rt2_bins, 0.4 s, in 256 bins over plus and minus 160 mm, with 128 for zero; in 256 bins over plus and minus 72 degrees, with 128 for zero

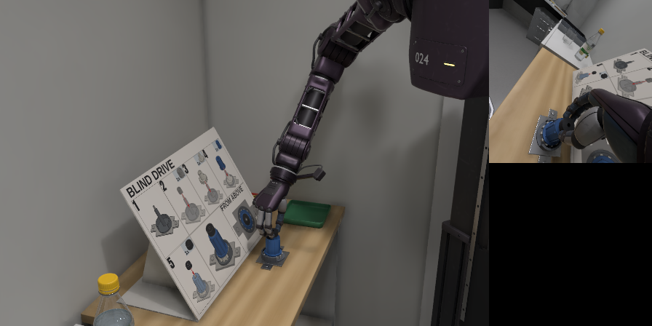R 241 -347 73, 0 1 -100, 91 41 0, 18, tips 12 23 105, 20 53 105, 5 55 105, -8 34 48, -18 34 44. Base. Camera 728 666 674, -36 -86 -36, -92 39 -2

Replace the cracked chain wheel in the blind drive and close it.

0 128 127 129 128 128 59 244 128 128 128 127 129 128 128 128 128 128 128 128 128 129 127 128 128 128
